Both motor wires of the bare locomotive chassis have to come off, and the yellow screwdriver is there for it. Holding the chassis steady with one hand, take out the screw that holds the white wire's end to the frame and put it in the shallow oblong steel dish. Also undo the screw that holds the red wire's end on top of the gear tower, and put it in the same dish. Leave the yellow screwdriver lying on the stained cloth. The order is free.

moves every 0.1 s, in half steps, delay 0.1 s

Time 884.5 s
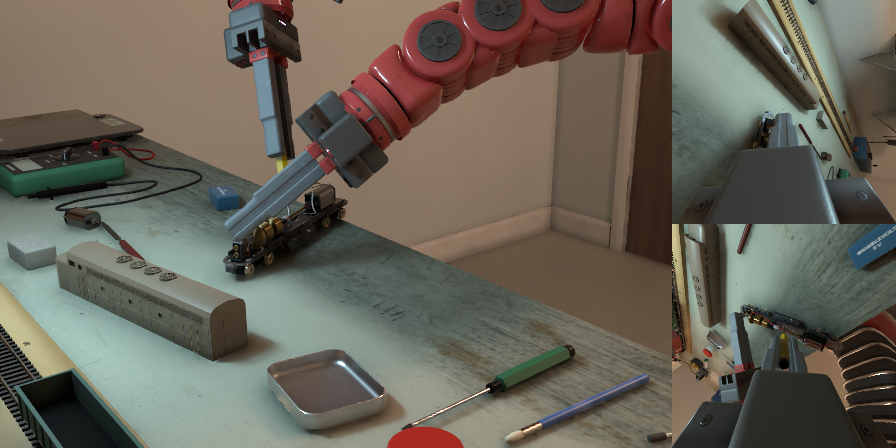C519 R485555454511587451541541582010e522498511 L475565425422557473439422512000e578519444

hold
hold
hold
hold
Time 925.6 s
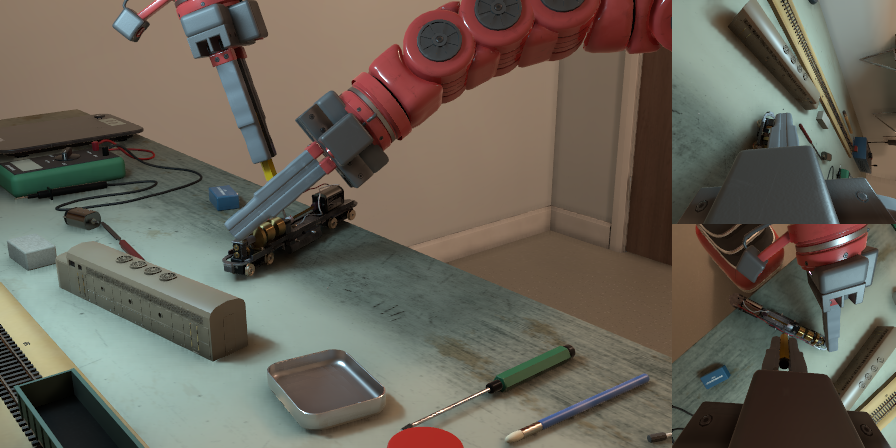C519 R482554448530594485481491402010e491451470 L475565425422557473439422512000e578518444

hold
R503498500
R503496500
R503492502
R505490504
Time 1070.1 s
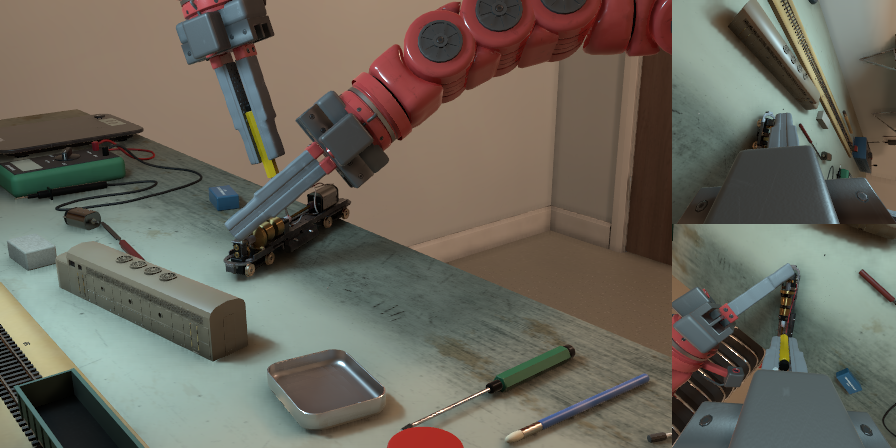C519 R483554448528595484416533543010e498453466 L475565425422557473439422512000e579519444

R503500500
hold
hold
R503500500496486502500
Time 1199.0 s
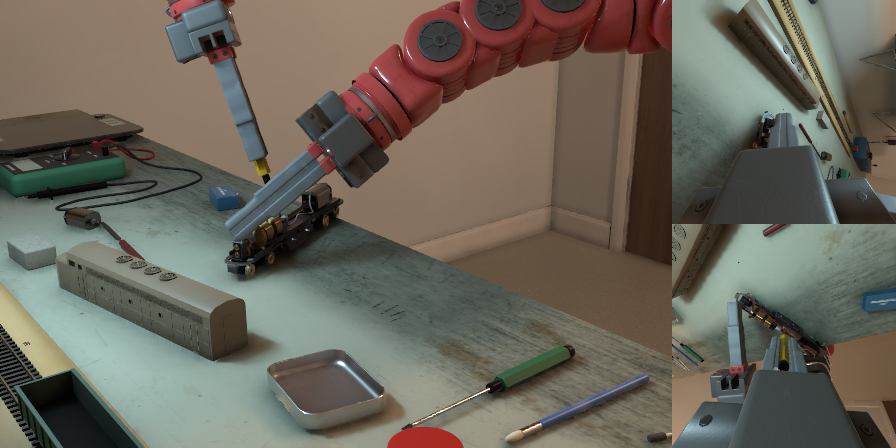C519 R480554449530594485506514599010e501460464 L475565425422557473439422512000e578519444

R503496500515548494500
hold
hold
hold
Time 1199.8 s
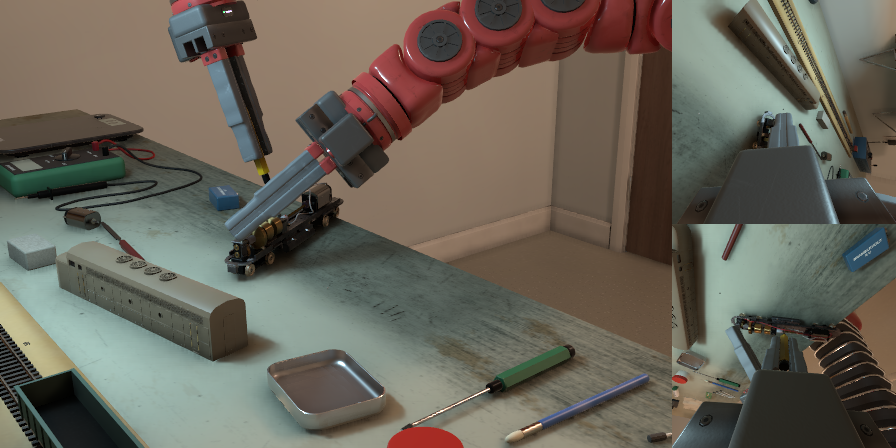C519 R480554449528594483542504591010e501460464 L475565425422557473439422512000e578519444

R517502524468500518500
R516502522466500517500e502474595
R515504520466500517500e499484601
R514502518466500517500e501494602
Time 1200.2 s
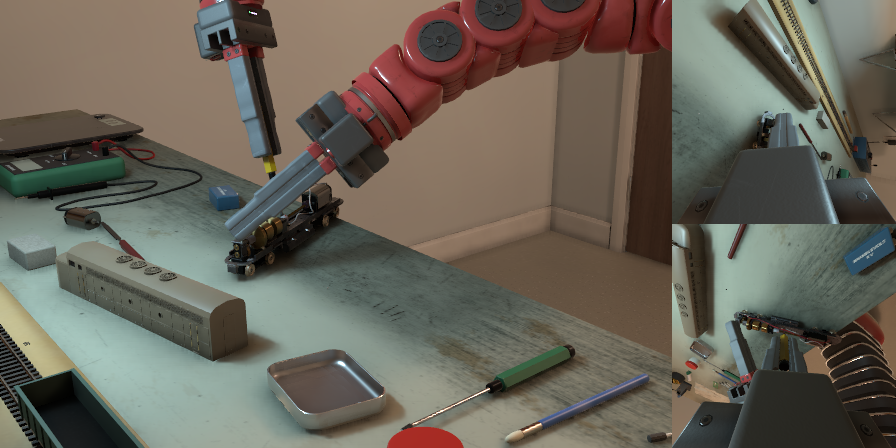C519 R482554453519592466541524588010e502454476 L475565425422557473439422512000e578519444

R514502518468500518500e505502601
R513500513477500513500e504504572
hold
R503496500
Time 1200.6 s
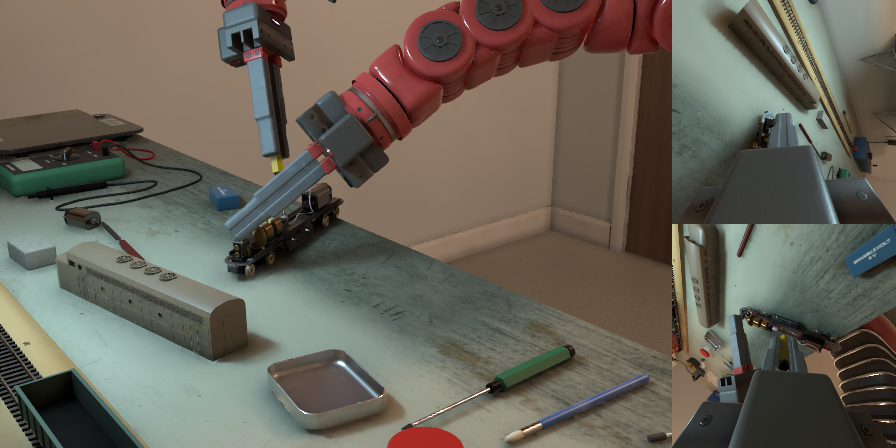C519 R484555456511587452538541583010e503453492 L475565425422557473439422512000e578519444

hold
hold
hold
R504498498
R507498498
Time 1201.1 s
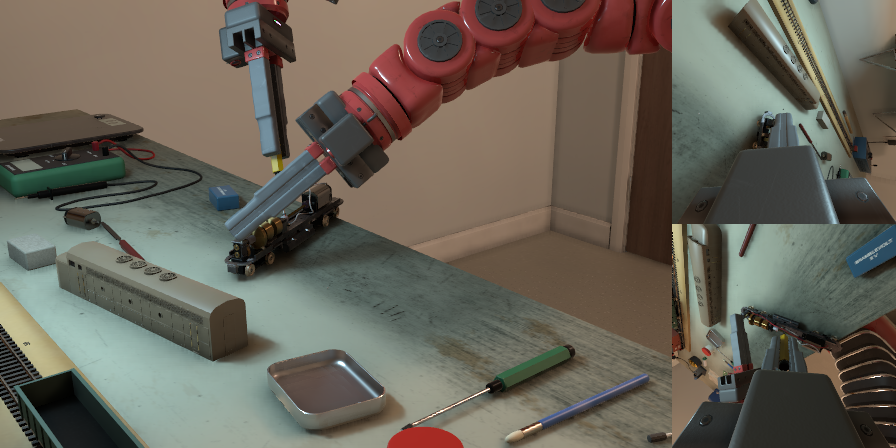C519 R484555456511586451538542582010e503453494 L475565425422557473439422512000e578519444

R507500498
R507500498
hold
R507500498
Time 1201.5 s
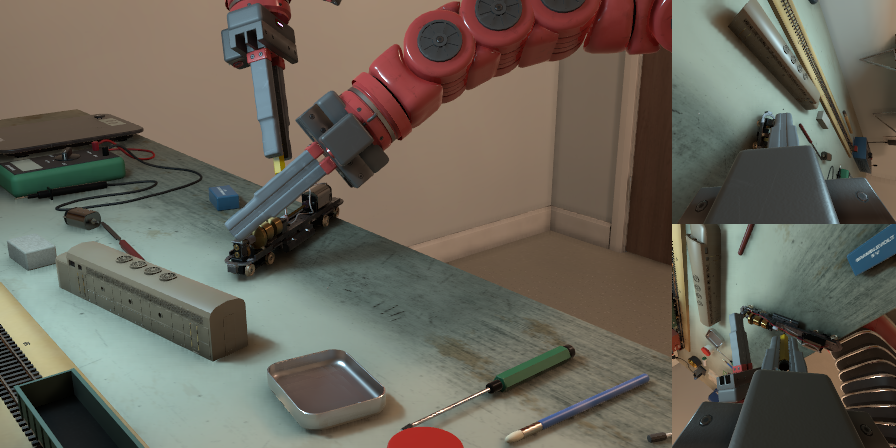C519 R485556455511586451538542582010e503453494 L475565425422557473439422512000e578519444

hold
R504500498
hold
hold
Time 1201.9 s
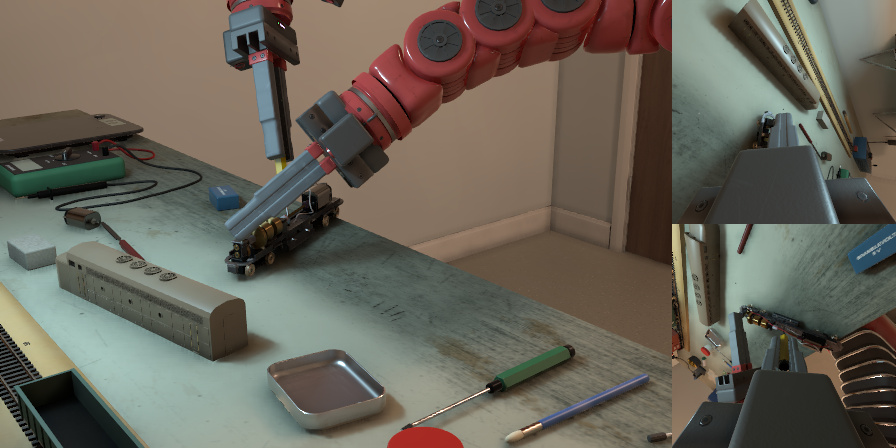C519 R485556455511586451538542582010e503454494 L475565425422557473439422512000e578519444

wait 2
R503496500
hold
R504496498
R504498498
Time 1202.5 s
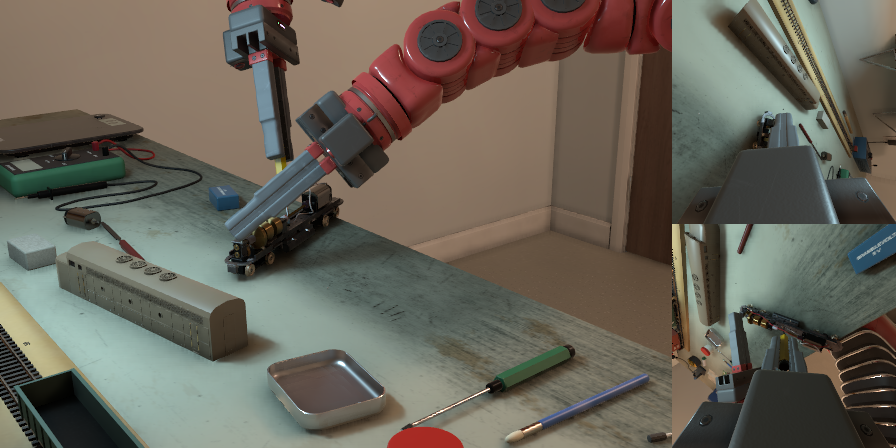C519 R485556455511586451538542582010e503454494 L475565425422557473439422512000e578519444

R504500498
hold
R503500500
hold
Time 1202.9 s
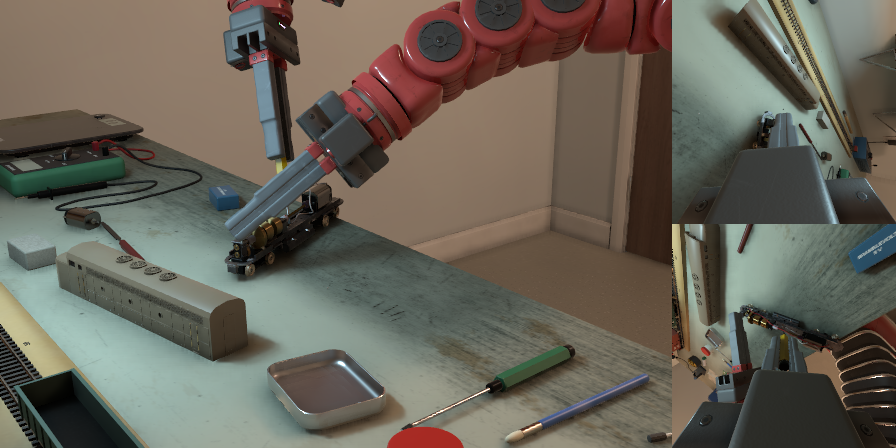C519 R485556455511586451538542582010e503454494 L475565425422557473439422512000e578519444

hold
hold
hold
hold
R502498497
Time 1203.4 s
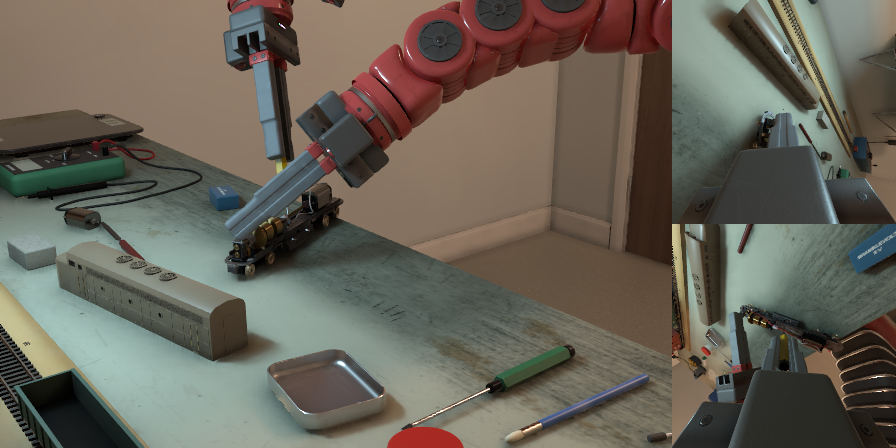C519 R485556455511586451538542582010e503454494 L475565425422557473439422512000e578519444

hold
hold
hold
R503498500
R503498500
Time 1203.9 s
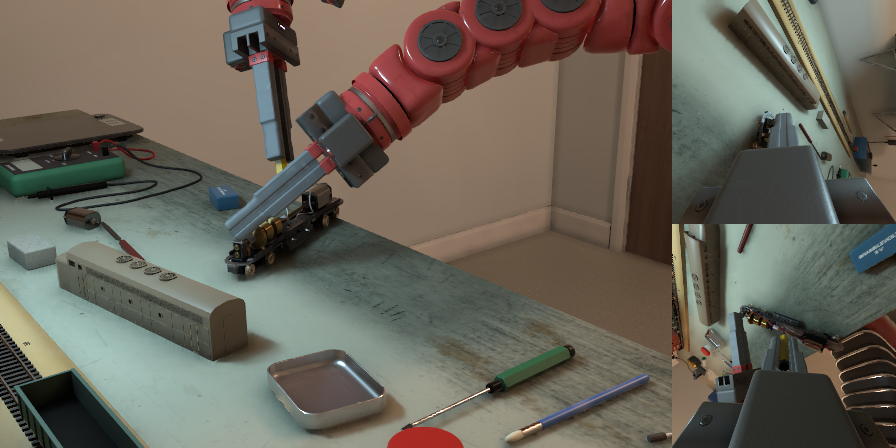C519 R485556455511586451538542582010e503454494 L475565425422557473439422512000e578519444

hold
hold
hold
R501498498
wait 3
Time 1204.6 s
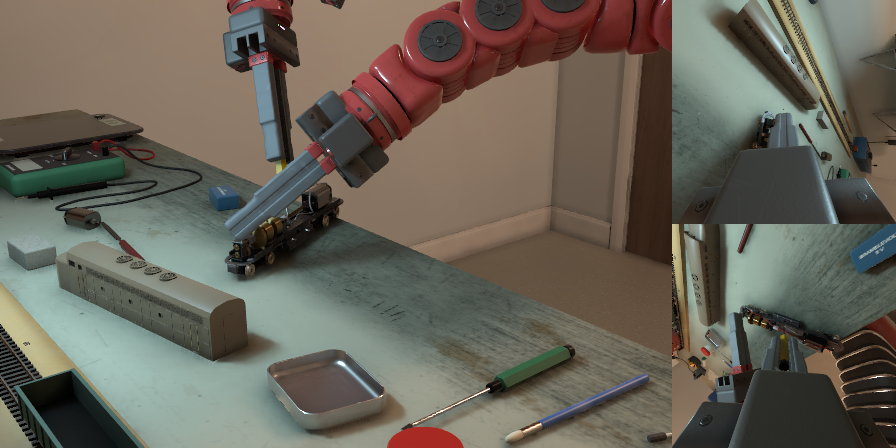C519 R485556454511586451538542582010e503454493 L475565425422557473439422512000e578519444

hold
hold
hold
hold
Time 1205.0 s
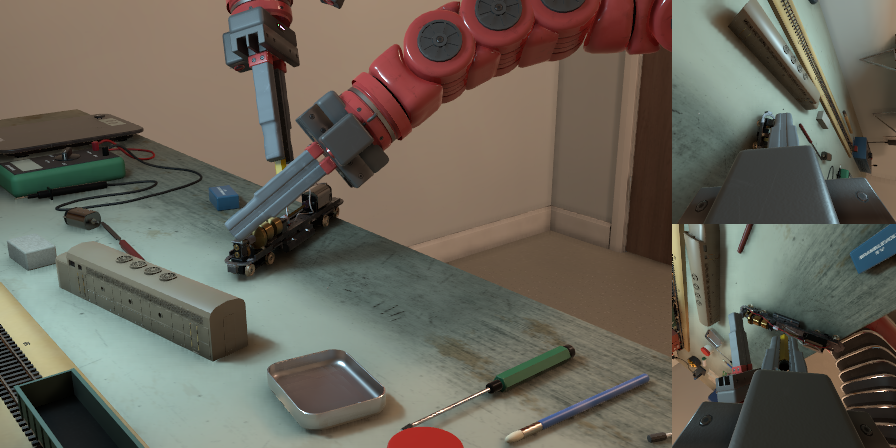C519 R485556454511586451538542582010e503454493 L475565425422557473439422512000e578519444

hold
R501498498
hold
hold
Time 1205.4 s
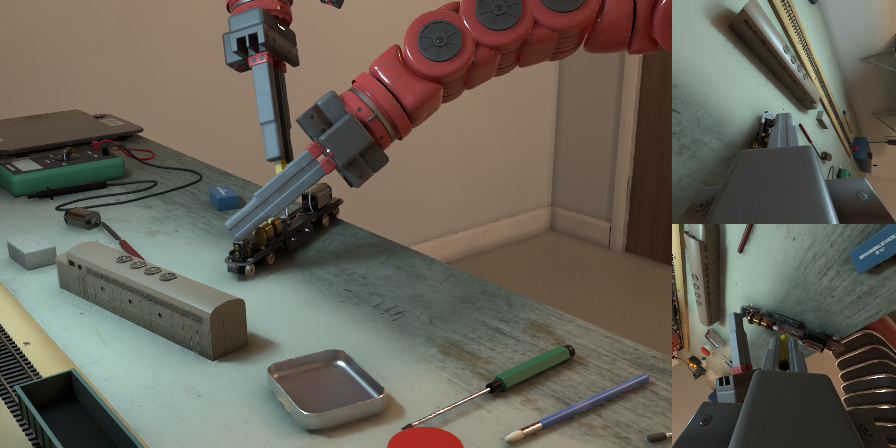C519 R485556454511586451538542582010e503454493 L475565425422557473439422512000e578519444

hold
hold
hold
hold
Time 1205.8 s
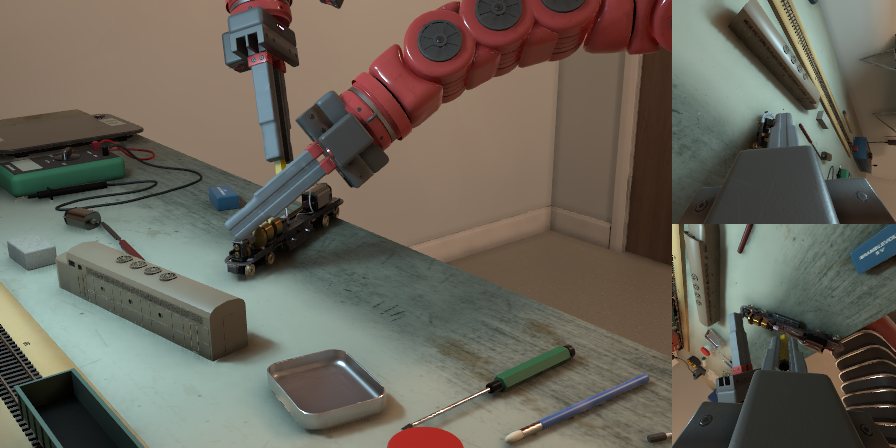C519 R485556454511586451538542582010e503454493 L475565425422557473439422512000e578519444

hold
hold
R501496498
hold
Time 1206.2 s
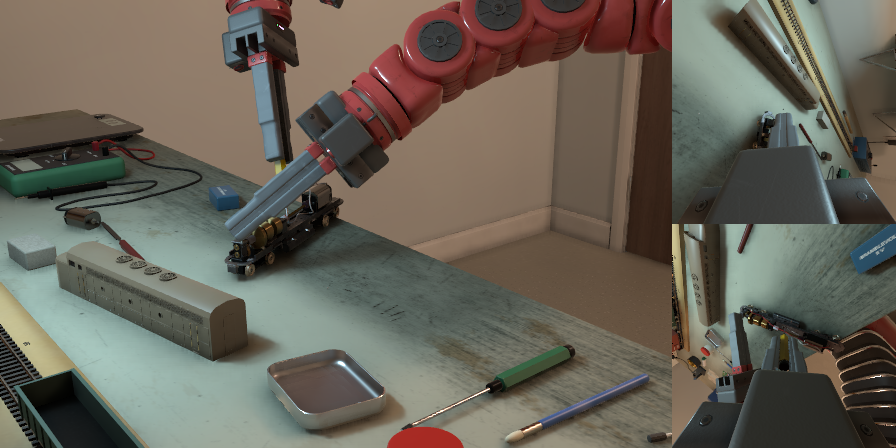C519 R485556454511586451538542582010e503454493 L475565425422557473439422512000e578519444

hold
hold
hold
hold
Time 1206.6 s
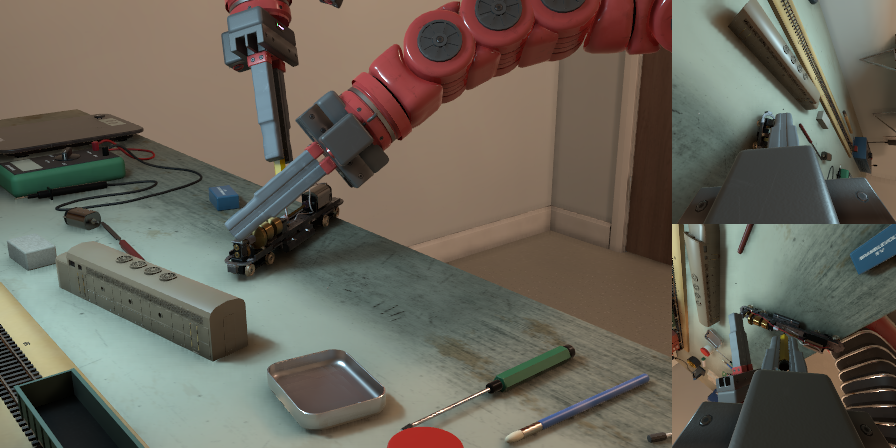C519 R485556454511587451538542583010e503454493 L475565425422557473439422512000e578519444

hold
R503496500
R503494500
hold
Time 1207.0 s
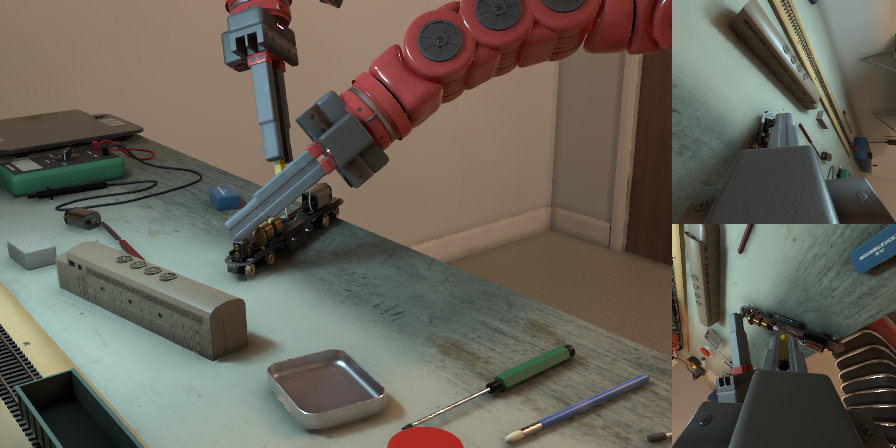C519 R485556454511587451538542583010e503454493 L475565425422557473439422512000e578519444

hold
hold
hold
hold
